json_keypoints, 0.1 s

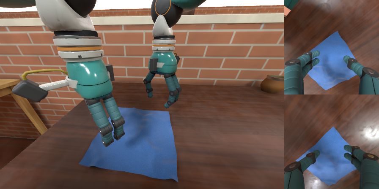R 482 -58 93, -1 -1 -100, -73 -69 1, 62, tips 0 -40 146, 12 39 147, -12 40 147. L 357 89 92, 0 -1 -100, 73 69 -1, 61, tips 0 40 146, 12 -38 146, -12 -40 147. Base. Head 0 29. Camera 199 0 260, 88 0 -48, 0 -100 0
{"right": {"points": [482.8, -57.4, 213.0, 512.1, -30.0, 92.6, 452.3, -86.6, 93.4], "thumb": [0.0, -39.5, 145.8], "index": [11.5, 39.3, 146.7], "middle": [-11.5, 40.4, 146.8]}, "left": {"points": [356.9, 90.0, 211.7, 386.1, 117.3, 91.5, 326.9, 61.3, 92.0], "thumb": [0.0, 39.6, 145.7], "index": [11.5, -38.1, 146.3], "middle": [-11.5, -39.8, 146.8]}, "base": [0.0, 0.0, 0.000], "head": [-0.001, 0.500]}

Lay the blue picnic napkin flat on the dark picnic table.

{"right": {"points": [490.7, -46.3, 211.0, 513.2, -18.6, 90.7, 467.2, -76.1, 91.3], "thumb": [0.0, -35.4, 145.8], "index": [11.5, 34.3, 146.7], "middle": [-11.5, 35.4, 146.8]}, "left": {"points": [347.8, 82.1, 209.7, 370.1, 110.1, 89.5, 324.9, 52.5, 90.0], "thumb": [0.0, 35.4, 145.7], "index": [11.5, -34.5, 146.3], "middle": [-11.5, -34.8, 146.8]}, "base": [0.0, 0.1, 0.000]}
